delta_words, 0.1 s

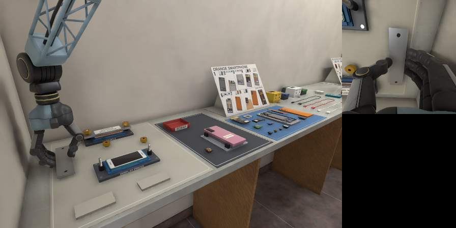R -366 319 523, 0 100 0, -84 0 -54, 34, tips 0 -30 176, 30 28 178, 0 28 178, -30 28 178. Base. Camera 358, 0 33 94, 100 1 0

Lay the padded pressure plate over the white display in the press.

R right 1 down 1 tipaway 0 open 1t500500500i500500500m500500500r500500500 B500500500
